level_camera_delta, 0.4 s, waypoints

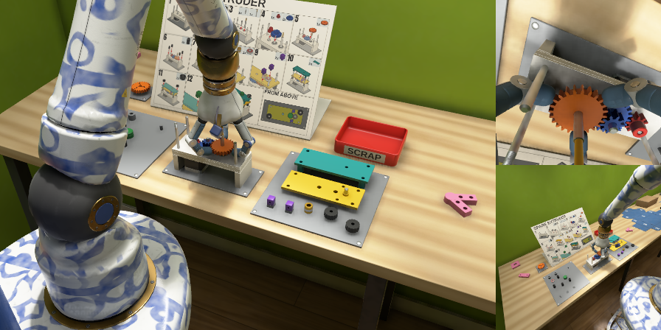R -60 630 857, -1 100 6, -85 -4 53, 47, tips 0 -31 134, 26 16 133, -28 16 133. Base. Camera 694, -1 62 79, 100 1 0

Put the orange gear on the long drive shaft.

R499487499500500500510t500493504i505503506m495503506 B500500500
